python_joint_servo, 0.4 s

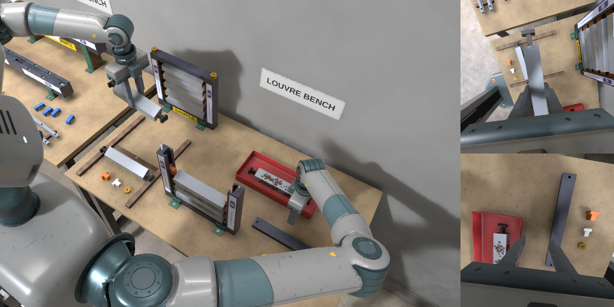R joints 79 50 -101 91 -99 71 -47, 621 -358 848, 1 -1 -100, -100 0 -1, 62. L joints 111 48 -106 111 -78 84 -36, 561 260 1106, 0 0 -100, 99 -12 0, 35. Torso joints 774. Base. Camera 0 -437 1902, 54 31 -79, 53 -84 3
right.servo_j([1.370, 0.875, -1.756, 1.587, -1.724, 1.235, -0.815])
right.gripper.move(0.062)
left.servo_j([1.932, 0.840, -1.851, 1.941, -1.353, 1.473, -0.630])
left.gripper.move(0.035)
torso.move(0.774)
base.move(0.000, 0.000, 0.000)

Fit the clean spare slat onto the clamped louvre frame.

right.servo_j([1.352, 1.050, -1.772, 1.810, -1.787, 1.222, -0.757])
left.servo_j([1.940, 0.628, -1.810, 1.997, -1.304, 1.428, -0.328])
left.gripper.move(0.000)
